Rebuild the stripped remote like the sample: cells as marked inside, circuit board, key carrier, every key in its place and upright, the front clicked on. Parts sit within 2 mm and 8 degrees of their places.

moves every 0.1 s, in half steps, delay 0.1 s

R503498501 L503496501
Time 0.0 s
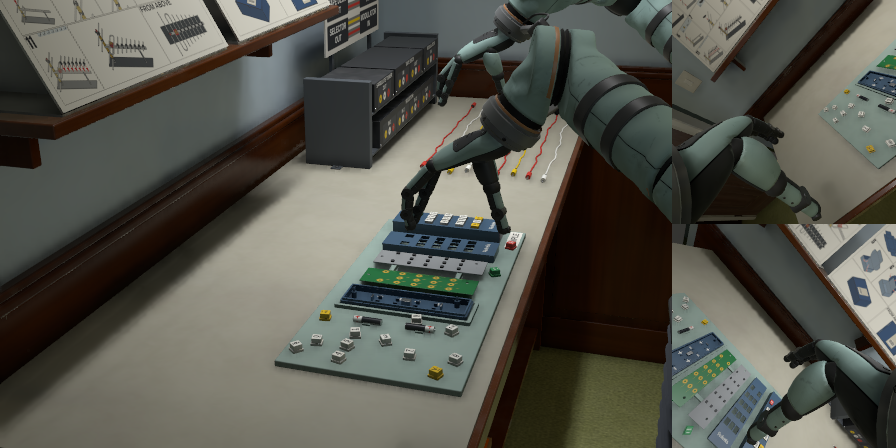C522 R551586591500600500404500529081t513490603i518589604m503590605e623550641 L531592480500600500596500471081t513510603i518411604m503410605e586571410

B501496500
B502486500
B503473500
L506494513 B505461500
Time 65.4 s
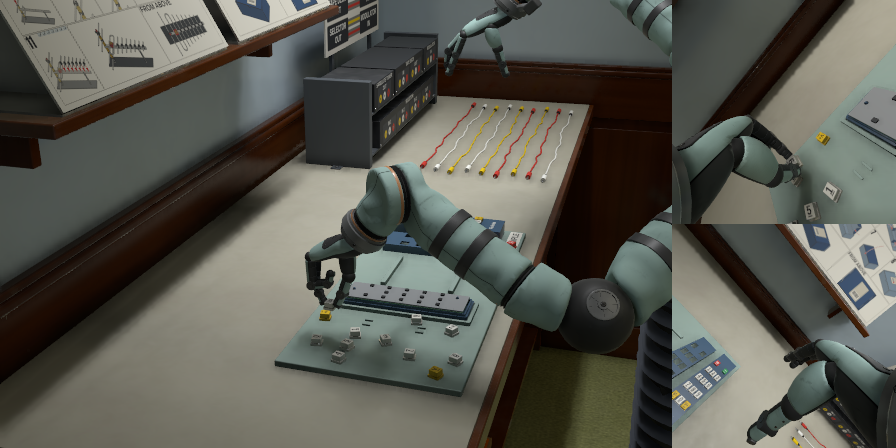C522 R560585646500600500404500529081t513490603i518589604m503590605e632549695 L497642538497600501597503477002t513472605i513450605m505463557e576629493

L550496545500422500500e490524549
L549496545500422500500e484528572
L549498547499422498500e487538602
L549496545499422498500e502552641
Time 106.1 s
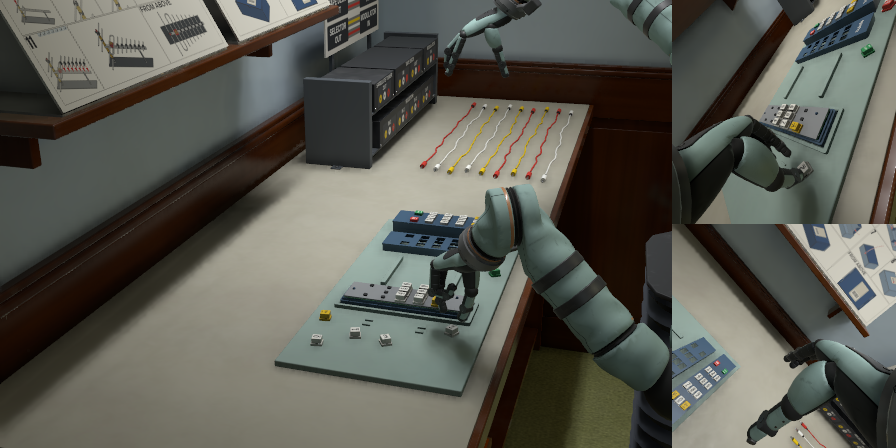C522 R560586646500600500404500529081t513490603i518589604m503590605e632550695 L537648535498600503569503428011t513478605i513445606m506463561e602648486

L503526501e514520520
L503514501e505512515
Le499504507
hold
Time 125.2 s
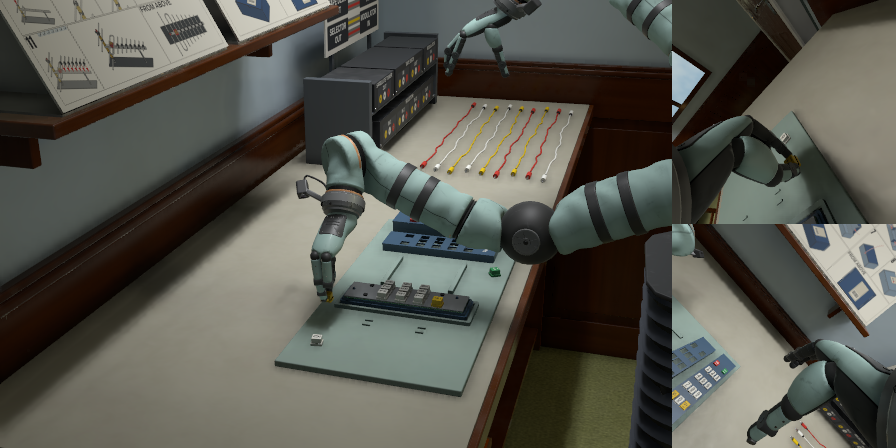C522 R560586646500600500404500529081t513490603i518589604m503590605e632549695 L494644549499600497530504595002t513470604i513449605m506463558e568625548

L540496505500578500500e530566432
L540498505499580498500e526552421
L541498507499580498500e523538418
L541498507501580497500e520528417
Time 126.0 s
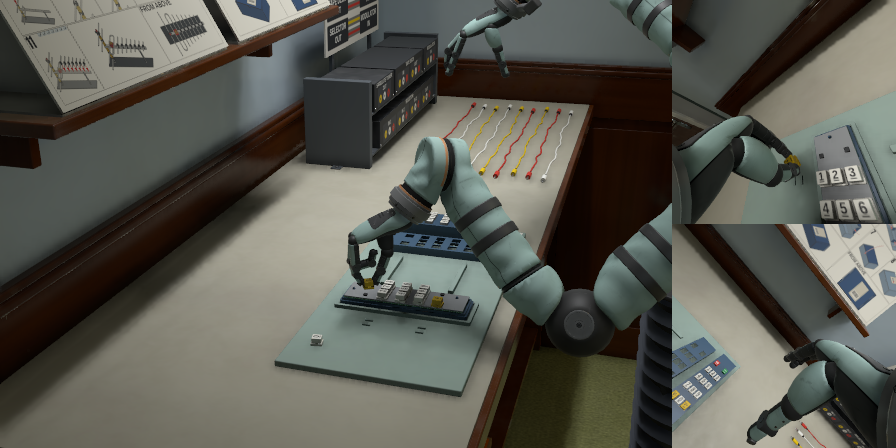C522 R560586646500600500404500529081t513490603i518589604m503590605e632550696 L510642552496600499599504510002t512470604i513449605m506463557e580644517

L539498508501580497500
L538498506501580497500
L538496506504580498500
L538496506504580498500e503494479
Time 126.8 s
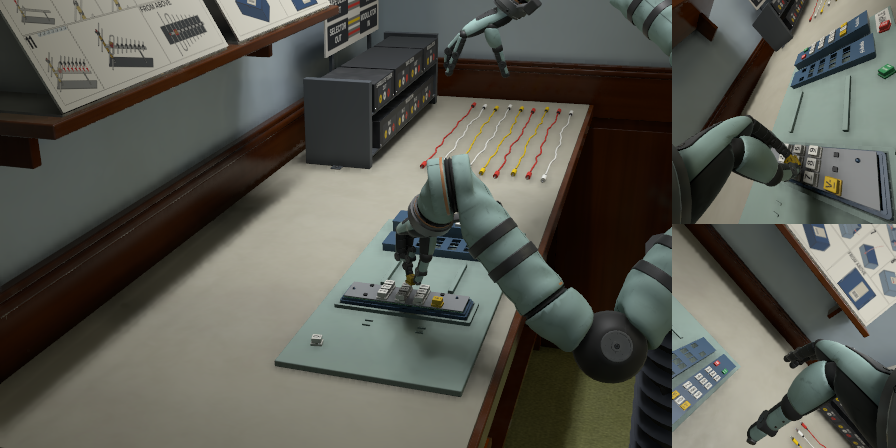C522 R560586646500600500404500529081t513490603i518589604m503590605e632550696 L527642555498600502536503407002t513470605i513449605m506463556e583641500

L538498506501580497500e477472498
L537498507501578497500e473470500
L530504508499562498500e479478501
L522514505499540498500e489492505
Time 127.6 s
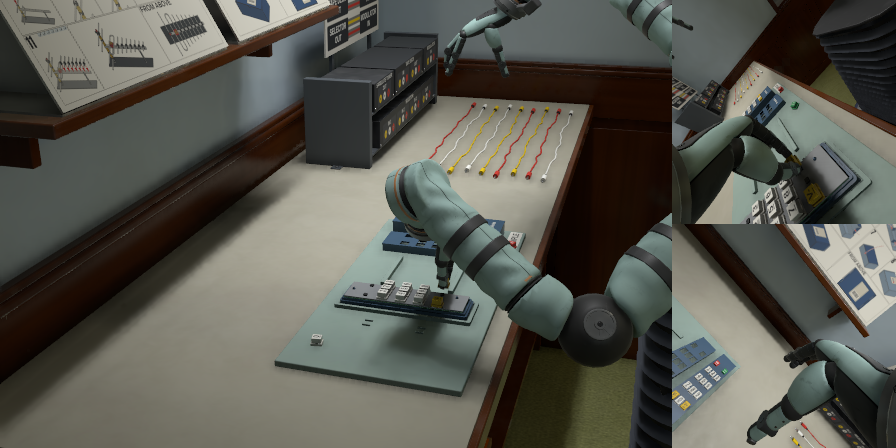C522 R560586646500600500404500529081t513490603i518589604m503590605e632550695 L537645557502600503465504406002t514470605i513449605m506462556e578636499

L502504499500502500500
L501512497500506500500
L502514499
L502510499
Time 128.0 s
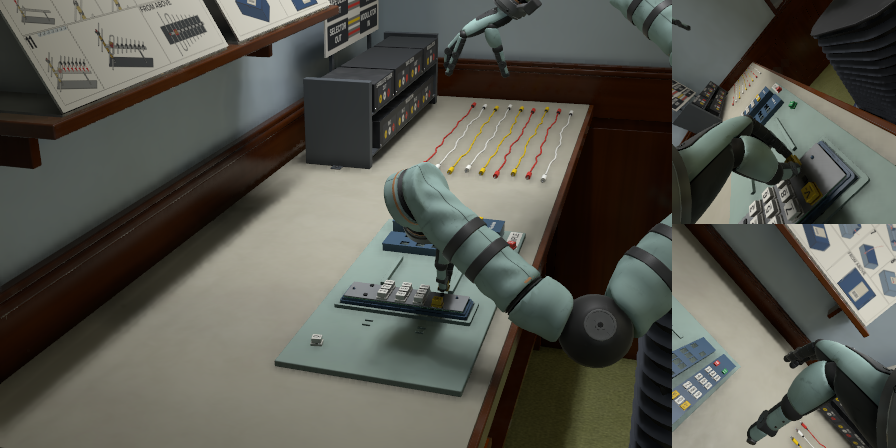C522 R560586646500600500404500529081t513490603i518589604m503590605e632550696 L537647557502600503463504407002t514470605i513449605m506462556e579637500

L502504499499500503500
hold
L503498501500500500500
hold
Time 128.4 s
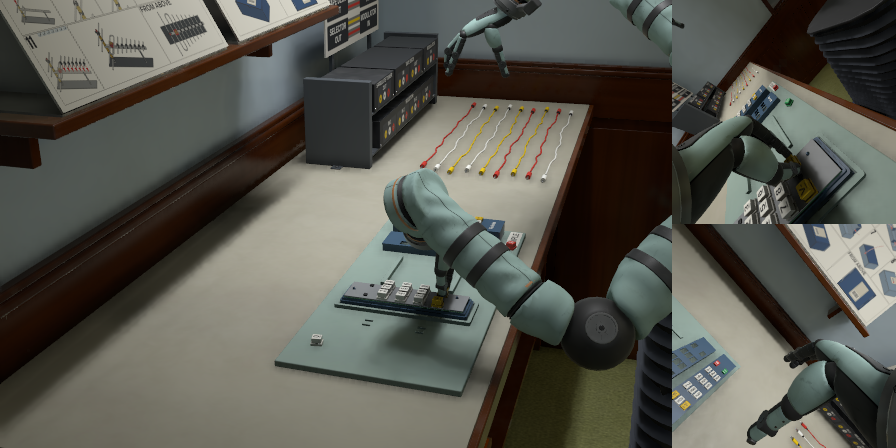C522 R560586646500600500404500529081t513490603i518589604m503590605e632550695 L537649557501600503463503407002t514470605i513449605m506462556e579638500

hold
hold
Lt500496499i500504499
Lt500499500i500501500
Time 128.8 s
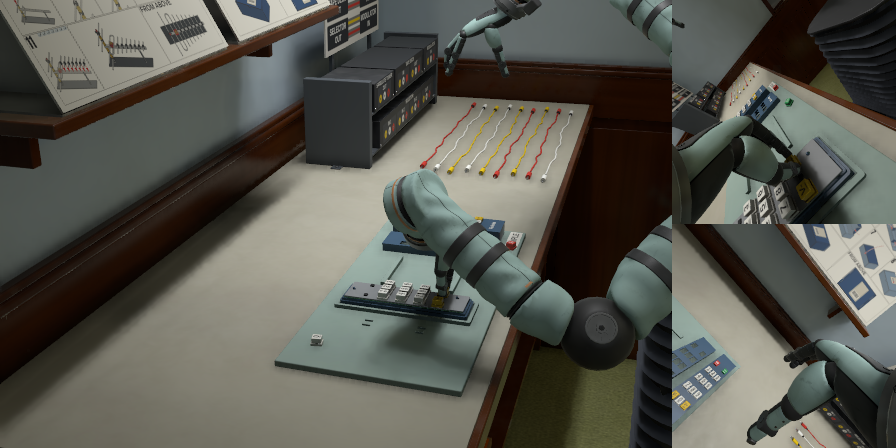C522 R560586646500600500404500529081t513490603i518589604m503590605e632550695 L537649557502600503463503407002t514470605i513449605m506462556e579638500

Lt500501500i500499500
L502494499t500502500i500498500
L502486499t500503500i500498500
L503480501t500503500i500497500
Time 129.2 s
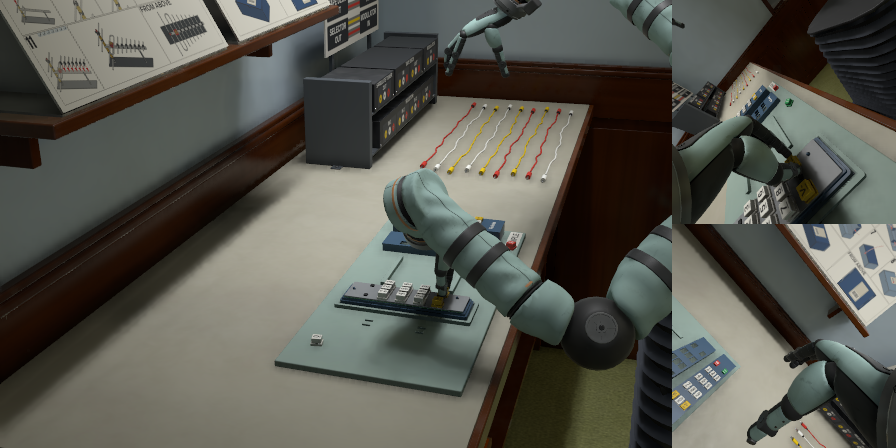C522 R560586646500600500404500529081t513490603i518589604m503590605e632550695 L537648557501600503463503407004t513471605i513447605m506462556e579637500

L506472508t500505500i500497500m500500501
L514468520500502500500t500505500i500498500m500501503
L533478546500508500500m500501504e490500525
L549490574500512500500t500501500m500501504e493514546
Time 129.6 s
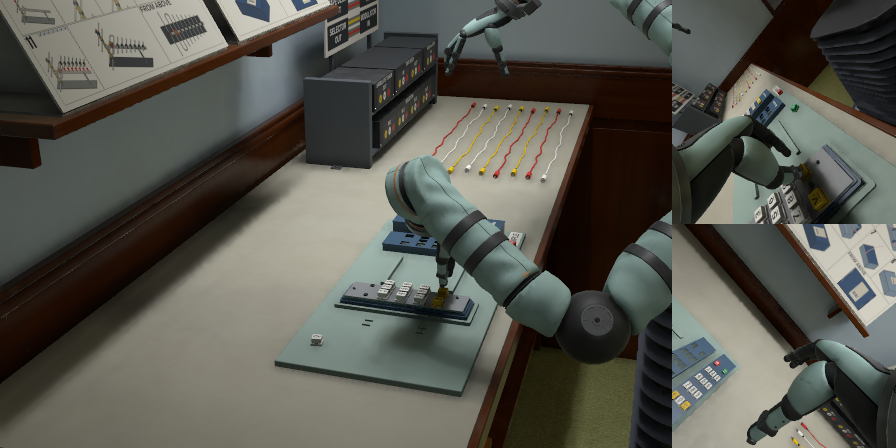C522 R560586646500600500404500529081t513490603i518589604m503590605e632550695 L539643560501600503461503408011t513477605i513444605m506463557e577635501

L559496589500512500500e493518554
L562496597500514500500m500500502e492516562
L565496598502514499500m500500502e493516568
L565496598502514499500e495514573
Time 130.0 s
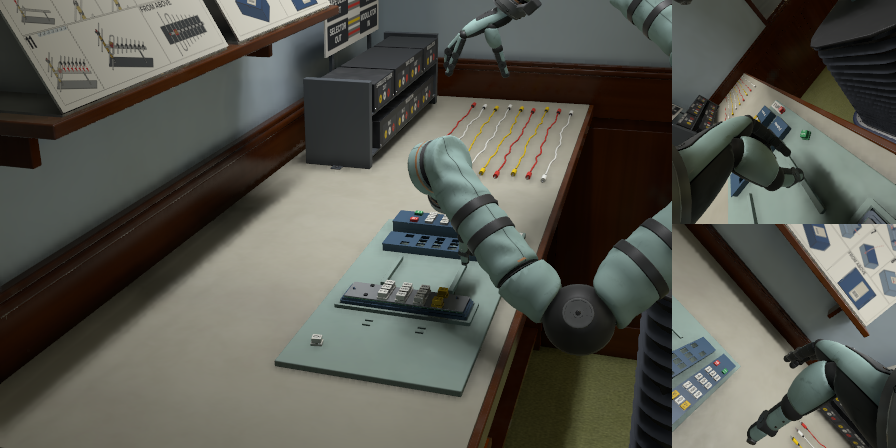C522 R560586646500600500404500529081t513490603i518589604m503590605e632550695 L550643577502600502453503412011t513477605i513444605m506464561e575637510

L564496596502514499500e498512579
L564496596502514499500e502508581
L560496591503512501500e505506580
L554498580503510501500e511504573
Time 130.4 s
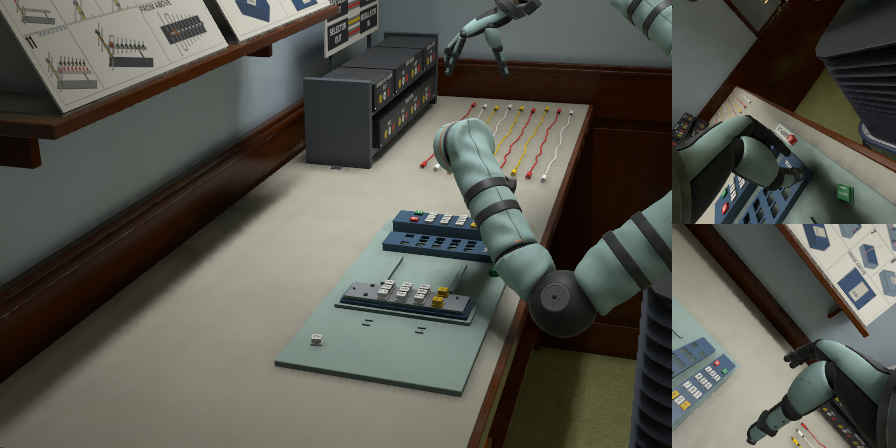C522 R560586646500600500404500529081t513490603i518589604m503590605e632550695 L564642599502600502444503417011t513477605i513444605m506464562e575640527

L538510555502508499500e516510552
L520522528e521516530
L509530509e523522511
L502532499e522522505
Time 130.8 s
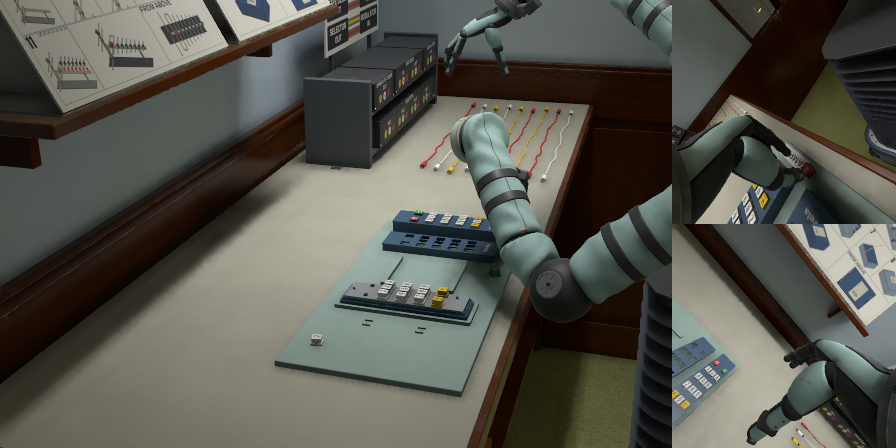C522 R560586647500600500404500529081t513490603i518589604m503590605e632549695 L573645612503600502439503421011t513477605i513444605m506464562e578642538

L501530497e521522503
L501526497
L502514499
hold
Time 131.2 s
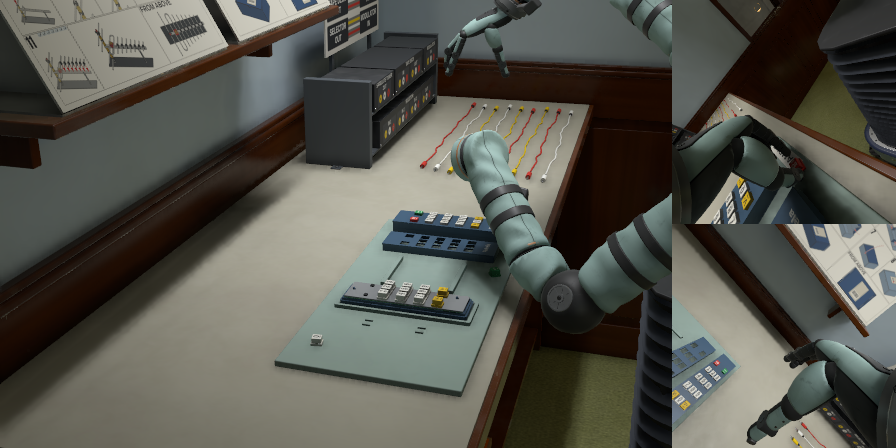C522 R560586646500600500404500529081t513490603i518589604m503590605e632550695 L573653612503600503439504420011t513477605i513444605m506464562e583647538

hold
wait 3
L500498496
hold
hold
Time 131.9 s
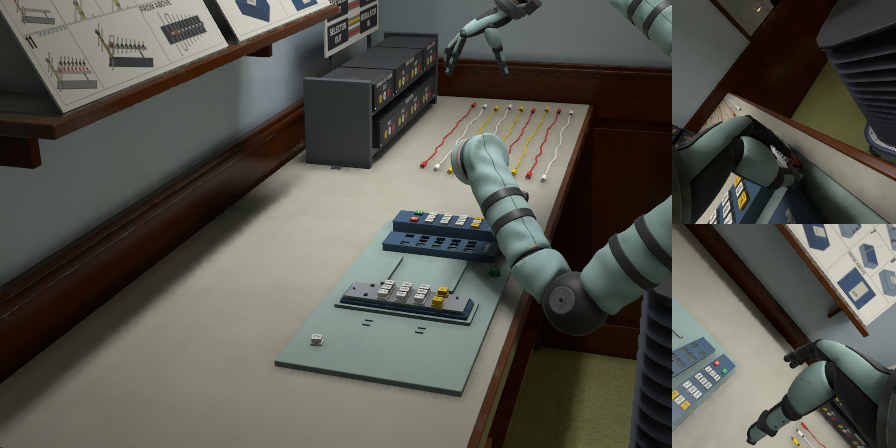C522 R560586646500600500404500529081t513490603i518589604m503590605e632550696 L573653612503600503440504420011t513477605i513444605m506464562e583647538

L502496499
hold
Lt500495499i500503500
Lt500493499i500505500
Li500505500
Li500505500
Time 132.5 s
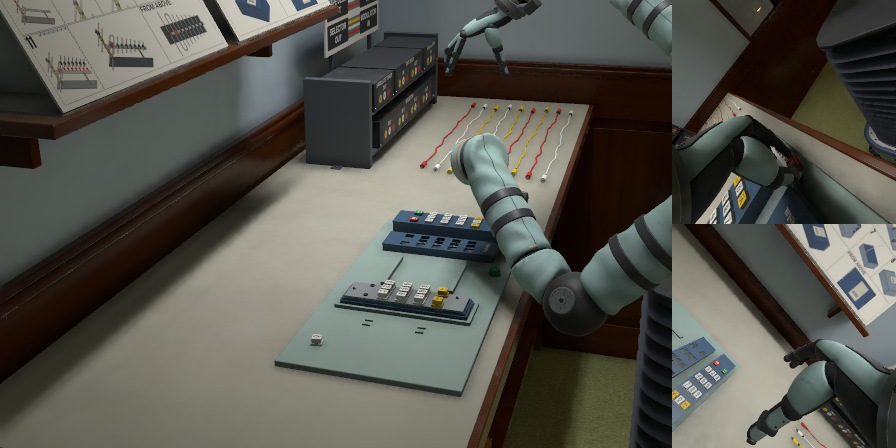C522 R560586646500600500404500529081t513490603i518589604m503590605e632550695 L573653612503600503440504420005t513473604i513447606m506464562e583647538

Lt499500500i500502500
Lt500496499i501506498m500500499
L501494497m500500497
L501476497t501493498i501506498
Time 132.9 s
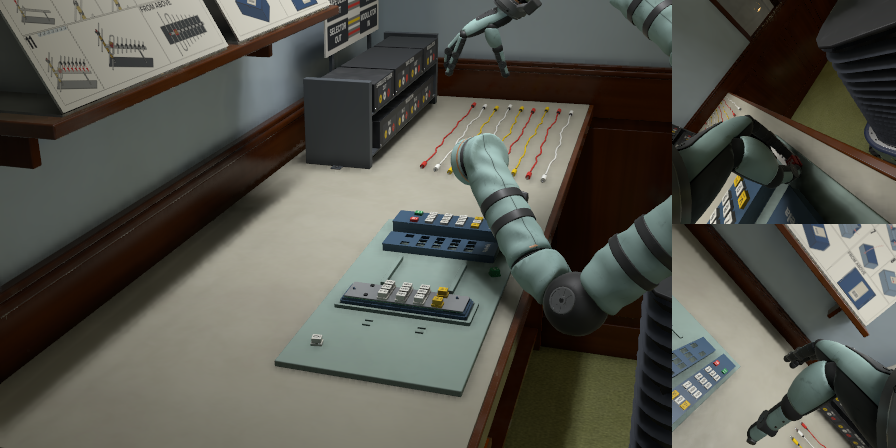C522 R560586646500600500404500529081t513490603i518589604m503590605e632550695 L573653612503600503439504420004t513472605i513449606m506464562e583647538

L498458496500502500500m500500497
L481450483500510500500m500500497
L460450464500520500500t500494499
L436468446500532500500m500500498e456448477
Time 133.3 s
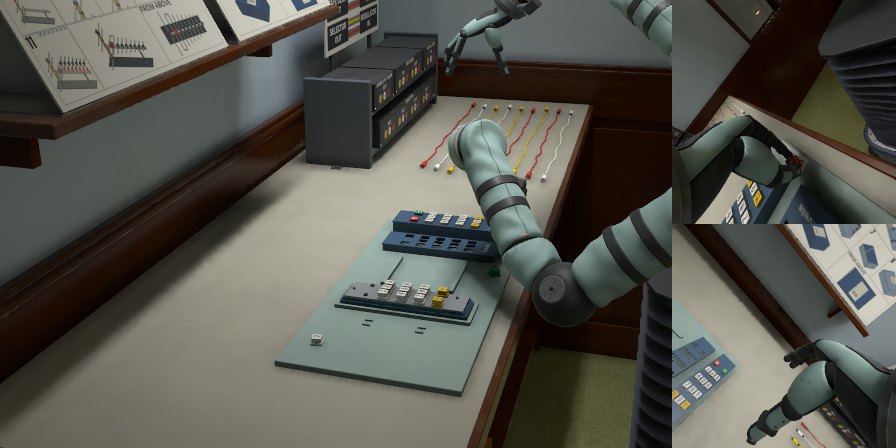C522 R560586646500600500404500529081t513490603i518589604m503590605e632550695 L571646610502600503437504423003t513472604i513449605m506464558e577641537

L417488434500540500500e459448475
L412496427500544500500e455432466
L412498427500544500500e450412462
L415500430498542501500e456408473
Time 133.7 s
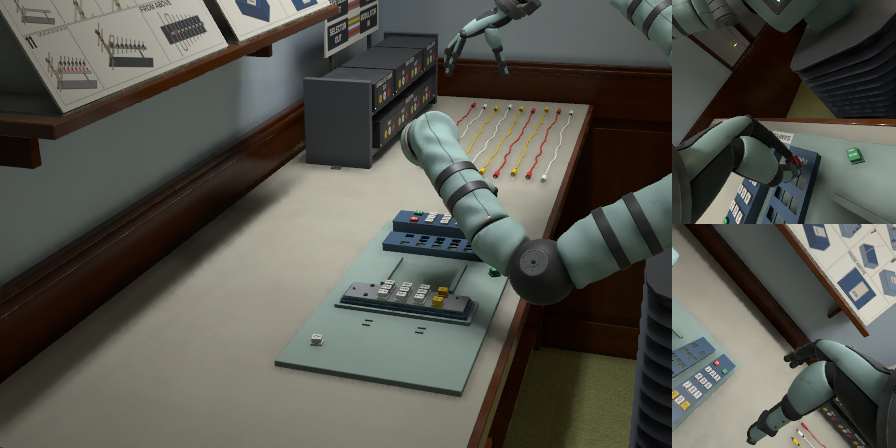C522 R560586646500600500404500529081t513490603i518589604m503590605e632550695 L554642597503600502418504444003t513472605i513449605m506464557e567628530

L426506438499536503500e467420487
L449522458501524502500e484454499
L473538477499512503500e497490508
L493542490
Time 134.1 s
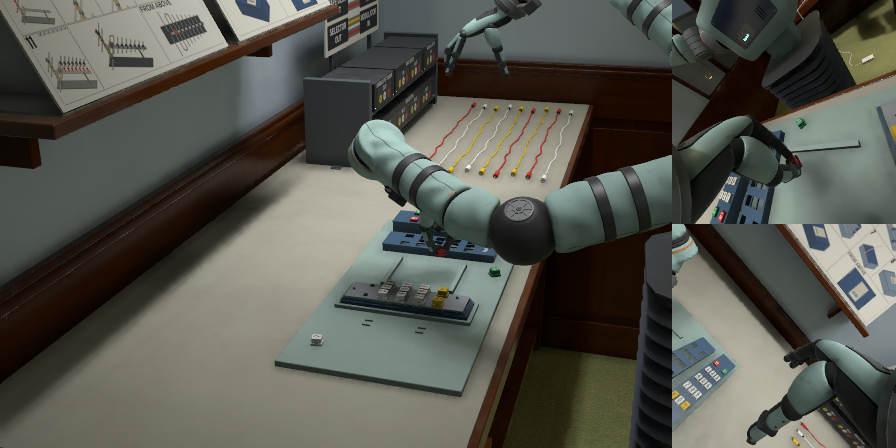C522 R560586646500600500404500529081t513490603i518589604m503590605e632549696 L537645585504600502406505467003t513472605i513449605m506464556e560612526

L501536497498502501500
L502520499t501494498m500499499
L504504500501500502500
hold
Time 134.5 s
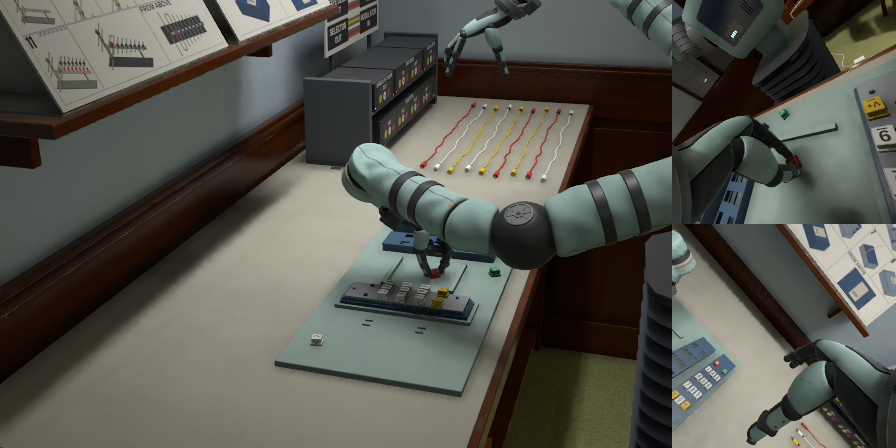C522 R560586646500600500404500529081t513490603i518589604m503590605e632549695 L536653583504600501405504469003t513472605i513449605m506463556e561615527

hold
hold
hold
hold
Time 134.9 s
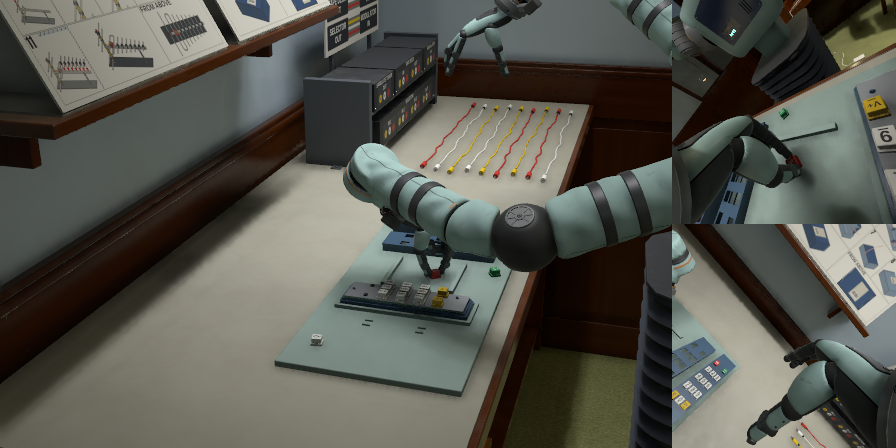C522 R560586646500600500404500529081t513490603i518589604m503590605e632549695 L536653583503600501405503469003t513472604i513449605m506463556e561616526

L503496501
hold
hold
hold
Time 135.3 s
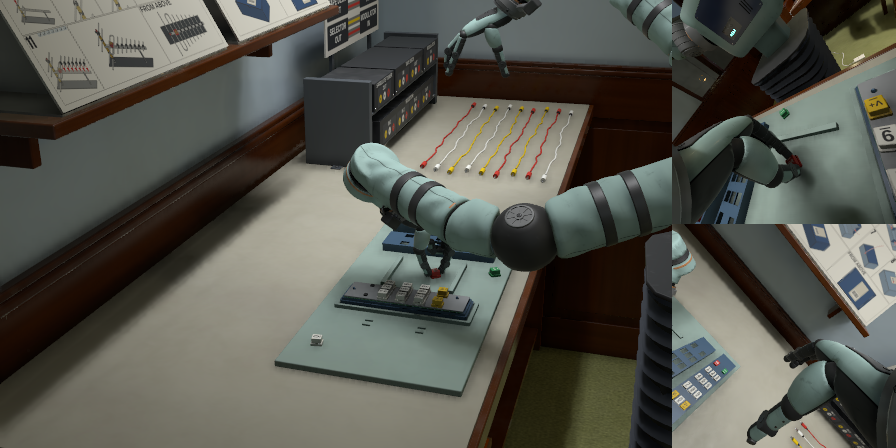C522 R560586646500600500404500529081t513490603i518589604m503590605e632549695 L536653584503600501405503469003t513472604i513449605m506463556e561616527

L504498498t501497499i500502499
L504500498t501500500i500501500
Lt500501500i500499500
Lt500502500i500498500
L502496499t500502500i500498500
L502492499t500503500i500497500
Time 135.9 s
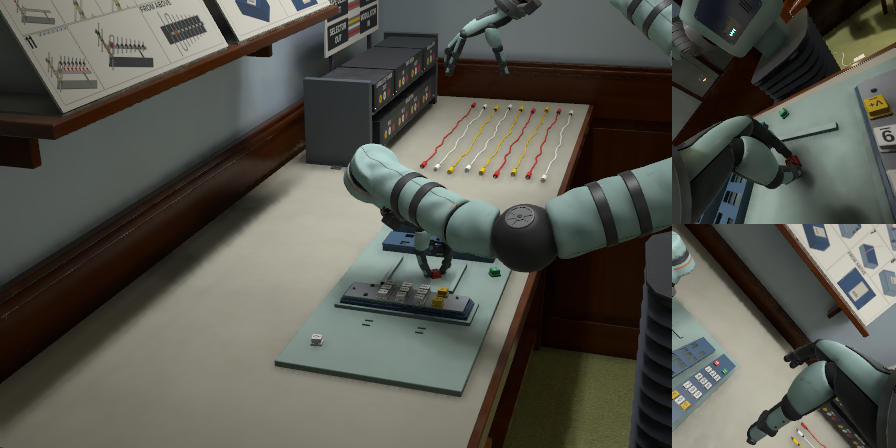C522 R560586646500600500404500529081t513490603i518589604m503590605e632549695 L536653584503600501405503469006t513473605i513447605m506463556e561616527

L502486499t500504500m500500501
L502478499t500503500m500500502
L502464499
L502454499500494500500
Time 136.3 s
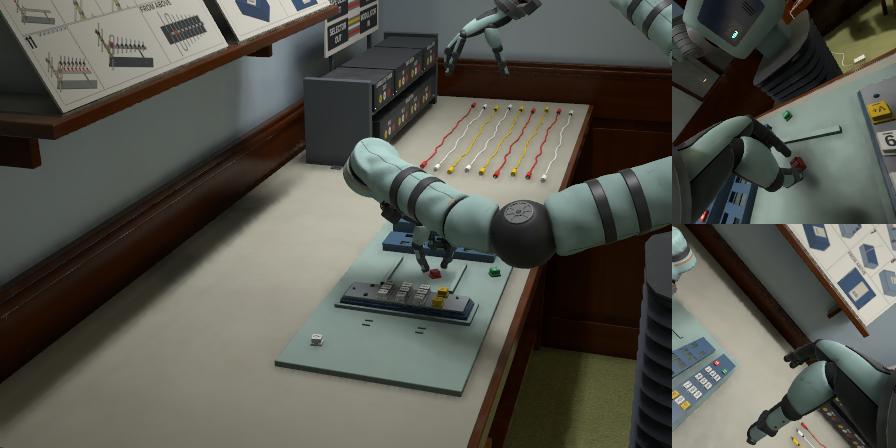C522 R560586646500600500404500529081t513490603i518589604m503590605e632549695 L536649584503600501405503469011t513477605i513445605m506463557e560613526

L502460499500472500500m499500502
L504472498500446500500
L503484496500430500500
L501492497502424499500m500500502
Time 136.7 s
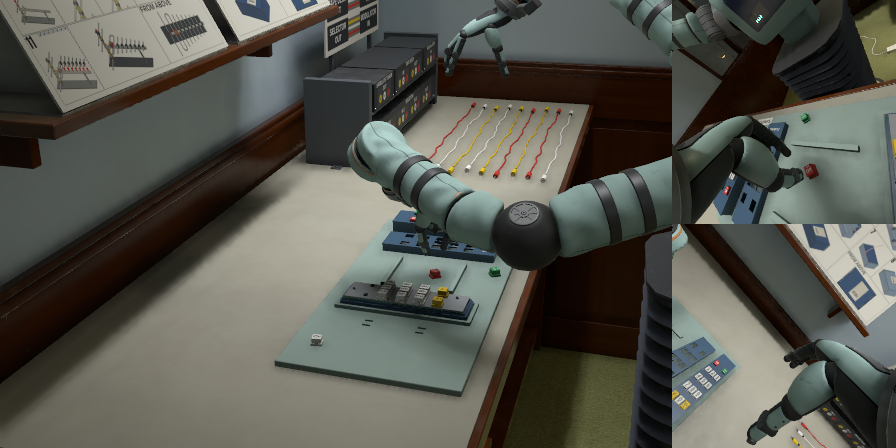C522 R560586646500600500404500529081t513490603i518589604m503590605e632549696 L536643584502600501422503438011t513477605i513444605m505463559e561614517

L502496499502422499500
L502496499502422499500m500500502e527534449
L502498499502422499500m500500502
L502498499500422500500
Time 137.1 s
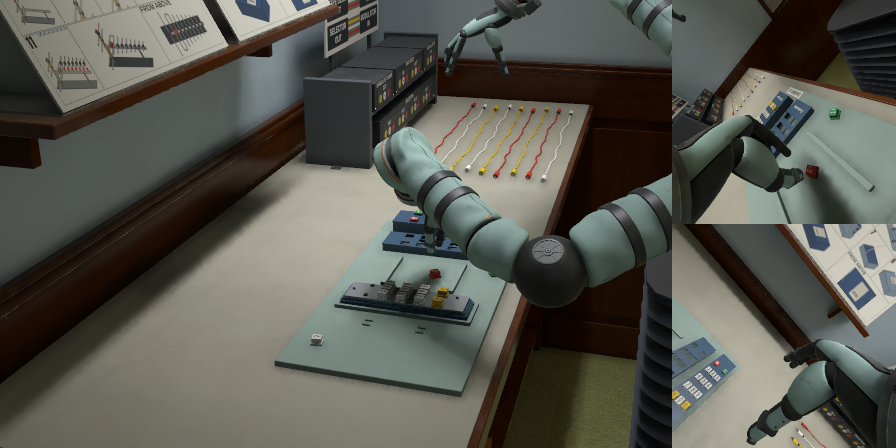C522 R560586646500600500404500529081t513490603i518589604m503590605e632549696 L536642584501600503463503407011t513477605i513444605m505463561e565619508

L502496499500424500500
L503496501503430501500m500500501e517514472
L503498501503446501500
L502498499500462500500
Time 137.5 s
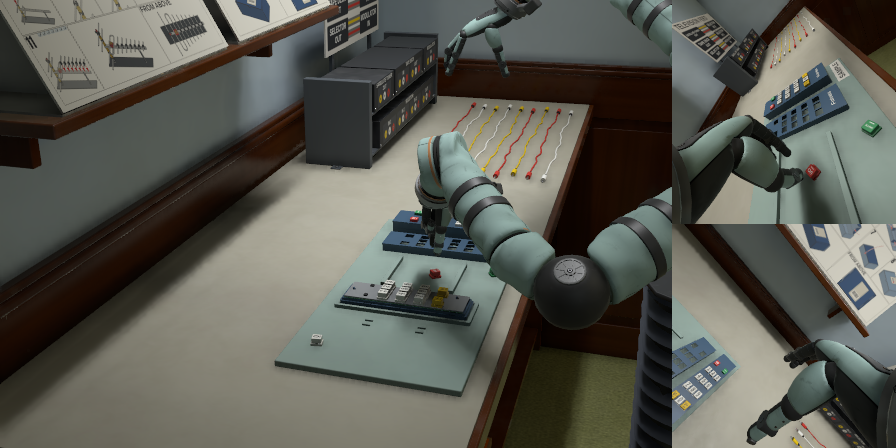C522 R560586646500600500404500529081t513490603i518589604m503590605e632550696 L536642584499600504518504402011t513477605i513444605m505463562e570622499

L502496499500480500500
L503496501
hold
L502498499500500500500
L502502499
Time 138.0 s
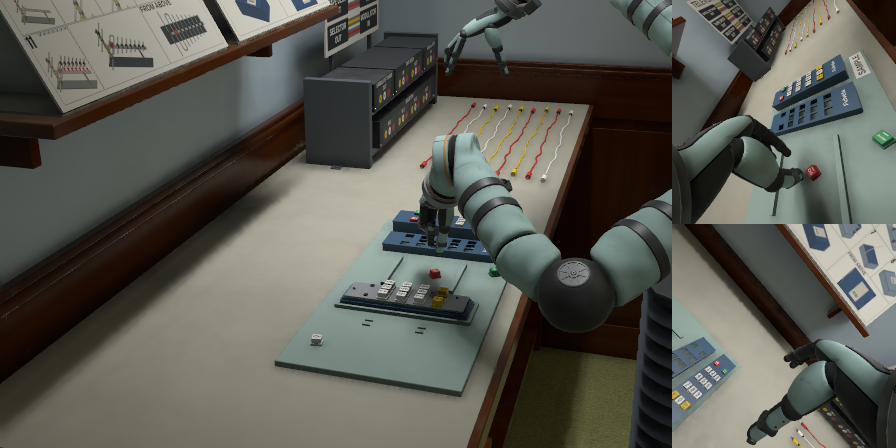C522 R560586646500600500404500529081t513490603i518589604m503590605e632550695 L536642584499600504530504405011t513477605i513444605m505463562e571623497

L504526500
L504550500
L504548500500502500500
L502530499
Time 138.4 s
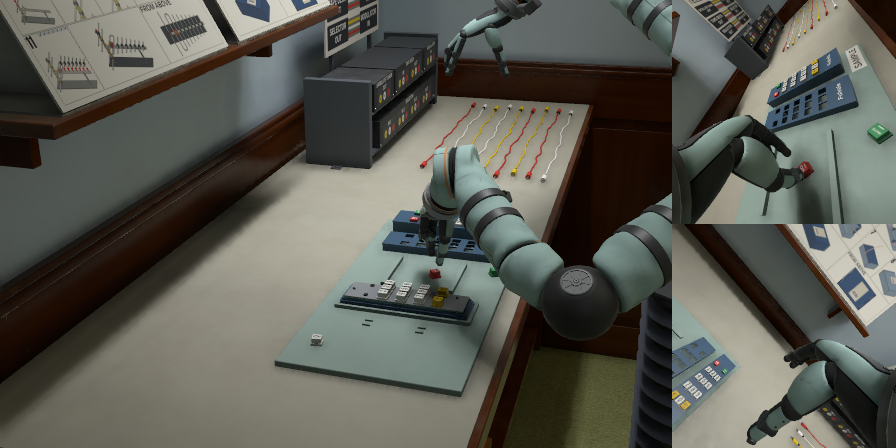C522 R560586646500600500404500529081t513490603i518589604m503590605e632550695 L536650584499600504530504405011t513477605i513444605m505463562e574628497

L502512499
hold
L503498501
hold
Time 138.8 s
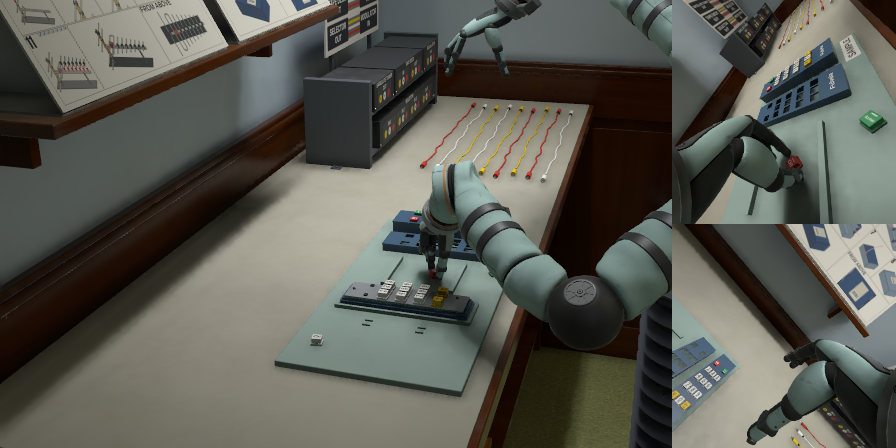C522 R560586646500600500404500529081t513490603i518589604m503590605e632550695 L536653584499600504530504405011t513477605i513444605m505463562e574629497

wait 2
Lt500495500i500505500
hold
Lt500495500i500505500
Lt500495500i500506500
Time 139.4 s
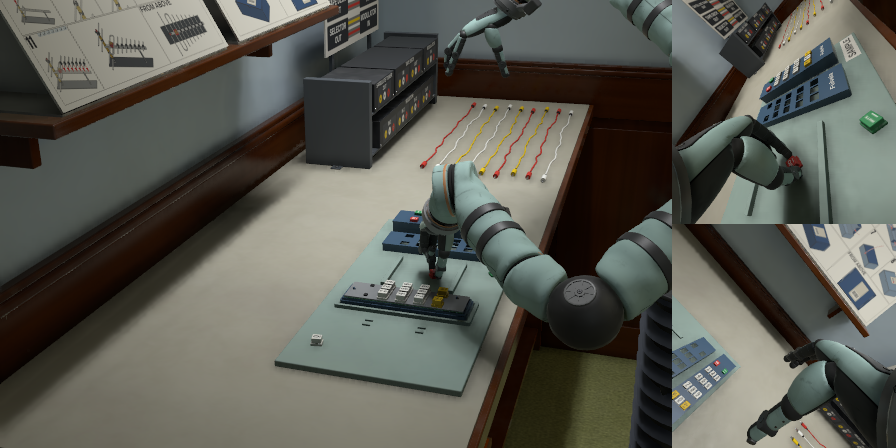C522 R560586646500600500404500529081t513490603i518589604m503590605e632550695 L536653584499600504530504405005t513474605i513448606m505463562e574629497

Lt500495500
Lt500497499i501504499
Lt500495498i501506498m500500497
L502498499
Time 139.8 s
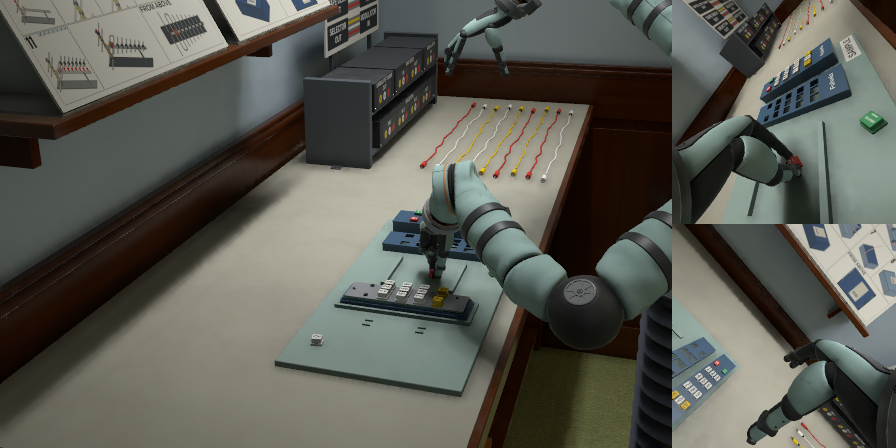C522 R560586646500600500404500529081t513490603i518589604m503590605e632550695 L536653584499600504530504405003t513472605i513450606m505463562e574629497

L502484499t500491498i501508498
L502462499m500500497
L487448486500508500500e486474502
L463448465500526500500e485470501
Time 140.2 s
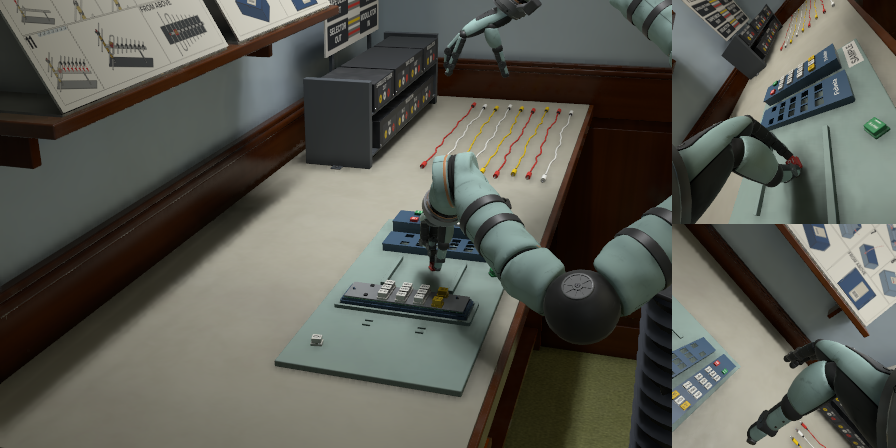C522 R560586646500600500404500529081t513490603i518589604m503590605e632550695 L536648584499600504529504404003t512472605i513450606m505463559e573626497

L436462442500542500500t501492498m500500498e481468502
L417482425500554500500e477470516
L410494419498558501500
L417498425498554501500
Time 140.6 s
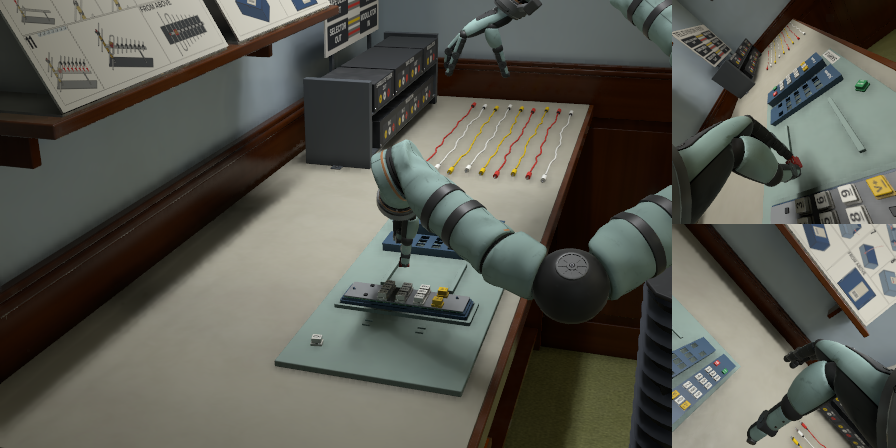C522 R560586646500600500404500529081t513490603i518589604m503590605e632550696 L518642568501600504489504401003t512471605i513450606m505463556e567618500

L436502442501542502500
L463512465499528503500
L485516483496514502500
L497508493
